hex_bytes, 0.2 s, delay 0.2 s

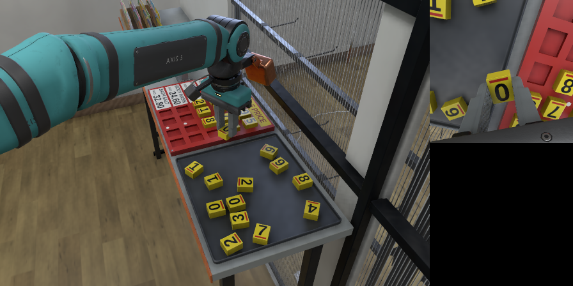R 4 538 681, 0 100 -1, -74 0 68, 27. Camera 606, -3 65 76, 100 4 0

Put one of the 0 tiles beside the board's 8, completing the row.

8118D589A7E47F89FBFFE
